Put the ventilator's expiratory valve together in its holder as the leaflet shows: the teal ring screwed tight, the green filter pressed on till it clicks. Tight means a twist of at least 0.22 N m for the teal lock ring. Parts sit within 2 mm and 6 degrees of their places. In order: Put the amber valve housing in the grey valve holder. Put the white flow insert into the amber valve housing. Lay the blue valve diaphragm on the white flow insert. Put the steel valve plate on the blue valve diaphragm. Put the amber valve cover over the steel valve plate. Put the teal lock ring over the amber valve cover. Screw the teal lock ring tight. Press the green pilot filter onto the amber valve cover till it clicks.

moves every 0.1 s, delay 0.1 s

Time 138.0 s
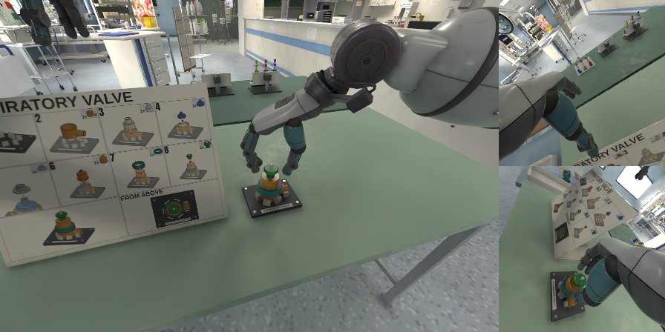C538 R511569335500600500404500529048t521524653i534593655m509592654e644529299 L413507357500600500525500403119t521514652i530370654m506370654e359527269

hold
R500500499
hold
Rt500504500i500495500m500497500
Rt500505500i500494500m500495500
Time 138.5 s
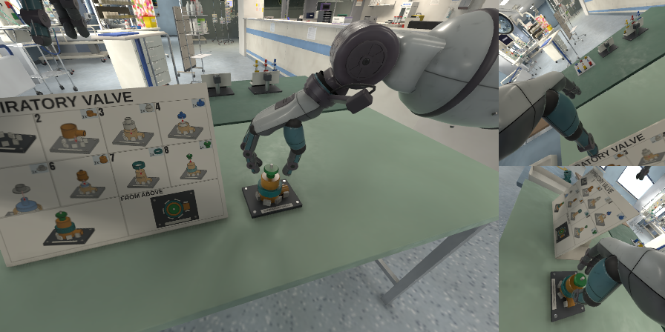C538 R511569334500600500404500529048t521524653i534593655m509592654e644529298 L413507357500600500525500403119t521514652i530370654m506370654e359527269

Rt500505500i500494500
Rt500504500i500494500m500495500
Rt500504500i500494500m500495500
Rt500504500i500494500m500495500
Rt500504500i500494500m500495500
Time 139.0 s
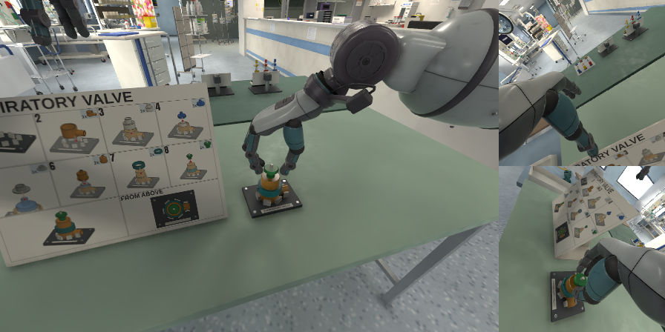C538 R511569334500600500404500529031t522531653i534582655m509584654e644529298 L413507357500600500525500403119t521514652i530370654m506370654e359527269

Rt500504500i500494500m500495500
Rt500499500i500499499m500495500
Rm500495500
Ri499500499m500498500
Rt501511498i499493499m500498499
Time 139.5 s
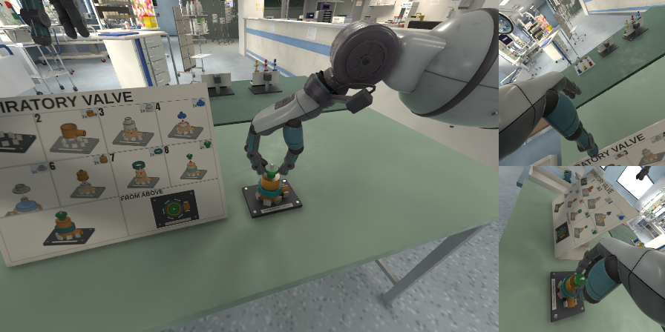C538 R511569334500600500404500529028t521530653i534580654m509578655e644529298 L413507357500600500525500403119t521514652i530370654m506370654e359527269

Rt501519496i499489498m500495497
Rt501517496i499490498
Rt501518496i498489497m500493497
R501498500
hold
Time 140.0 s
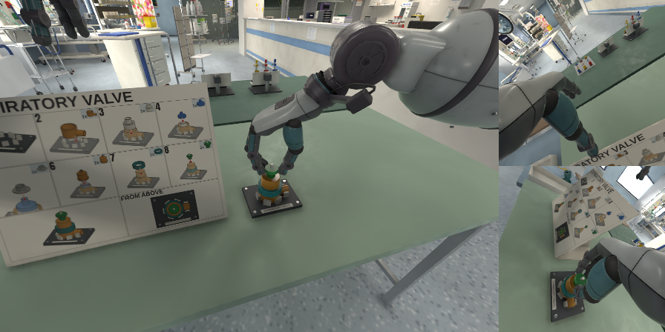C538 R511569334500600500404500529024t521533653i534579655m509578654e645529298 L413507357500600500525500403119t521514652i530370654m506370654e359527269

R501498500t502518495
R500498500t502519495
Ri498488497
Rm499492497
Rt503520495
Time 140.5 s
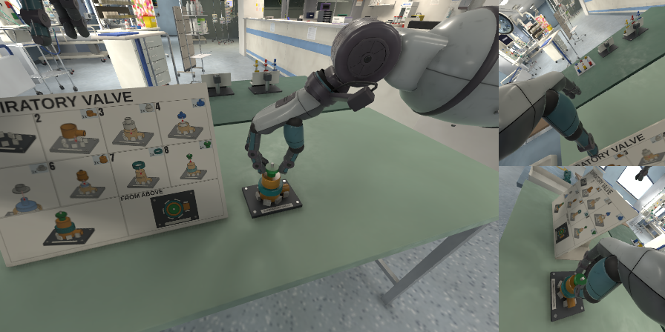C538 R511568334500600500404500529024t521534653i534579655m509578654e645529298 L413507357500600500525500403119t521514652i530370654m506370654e359527269

Rt503520494i498487496
R500500500t503521494
Rm500492497
R499501500t503522494i498486496
hold
R500501500m500491496
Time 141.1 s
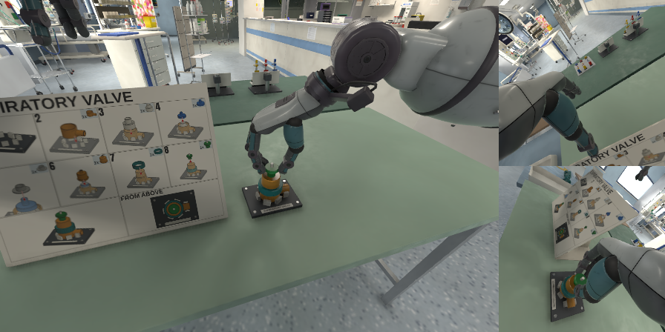C538 R511569334500600500404500529024t521534653i535579655m509578654e644529299 L413507357500600500525500403119t521514652i530370654m506370654e359527269

R500501500t503523493i497486495
R500501500
hold
hold
R500499500500500501500
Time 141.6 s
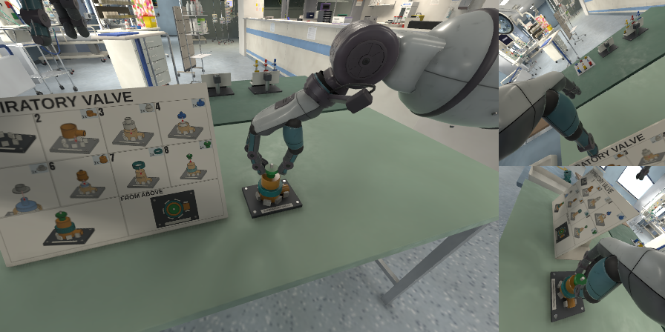C538 R511569335500600500404500529024t521534653i534579655m509578654e644529299 L413507357500600500525500403119t521514652i530370654m506370654e359527269

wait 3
R500500500
R500501500
hold
hold
Rt502517496i498489497m499493498
Rt501506499i499496499m500498499
Rt500499500i500501500m500501500
hold
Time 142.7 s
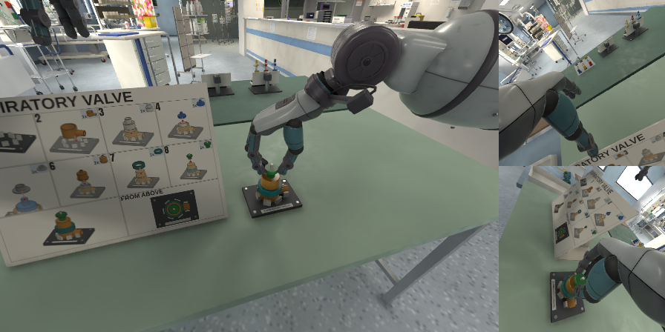C538 R511569335499600500404499529027t521532653i534580655m509579654e645529298 L413507357500600500525500403119t521514652i530370654m506370654e359527269

Ri500501500m500501500
Rt500499500i500501500m500501500
Rt500497500i500503500m500503500
Rt500493500i500509500m500509500
Rt500491500i499511499m500514500
Rm500510500
Rt500498500
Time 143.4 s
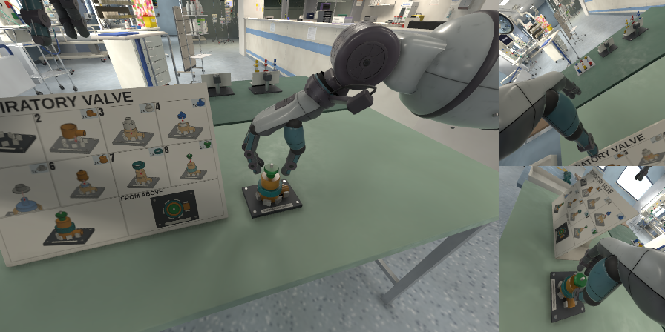C538 R511569335499600500404499529047t521524653i533591654m509592654e645529298 L413507357500600500525500403119t521514652i530370654m506370654e359527269

Ri500501500
R500499500
R500492500
R500484500
R500480500
R500479500
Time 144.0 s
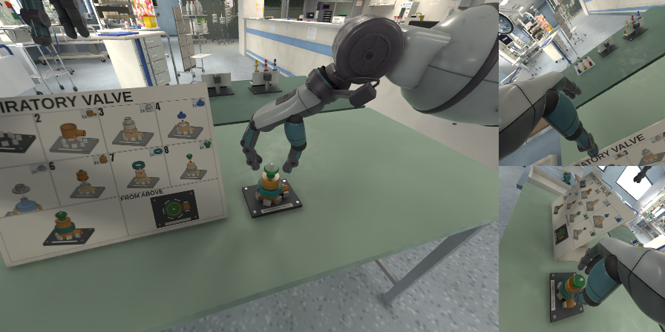C538 R511565334499600500404499529048t521524653i533592654m509593654e644528298 L413507357500600500525500403119t521514652i530370654m506370654e359527269

R500481500500501500500
R502482500500502499500e498490500
R508478499500503499500e503490495
R515472498500504500500e508492489
R530473497500505500500e516498479
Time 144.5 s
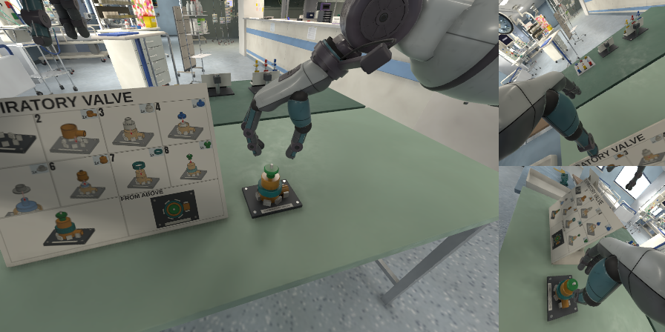C538 R514553334500600500405500533048t521524653i533592654m509593654e646524297 L413508357500600500525500403119t521514652i530370654m506370654e359528269

R542477496500506500500e524503469
R551484495499506500500e529509461
R552488494499506500500
R545493495499505499500
R536495497500504499500
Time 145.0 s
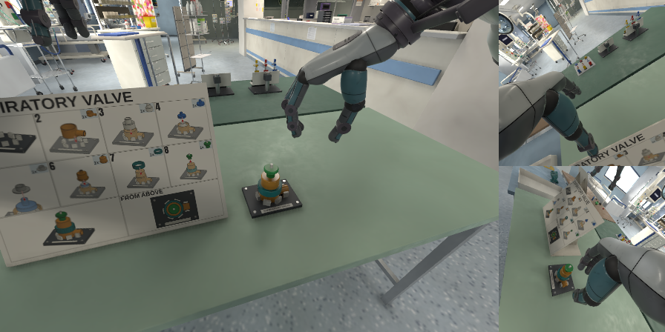C538 R535544332499600500409499541048t521524653i533592654m509593654e658528278 L413507357500600500525500403119t521514652i530370654m506370654e359527269

R524498498500503499500
R515498499
R508499499499501499500
hold
hold
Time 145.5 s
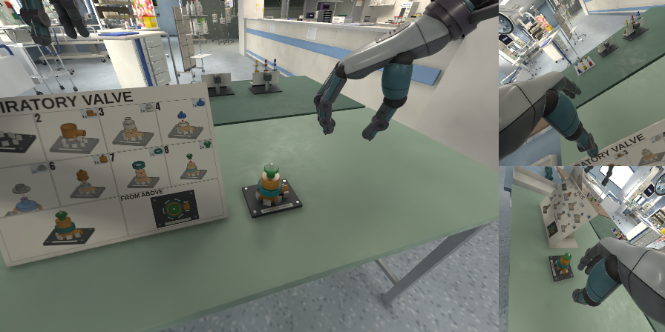C538 R545543330500600500411500545048t521524653i533592654m509593654e662531272 L413507357500600500525500403119t521514652i530370654m506370654e359527269

R500500501500500500500
hold
hold
hold
hold
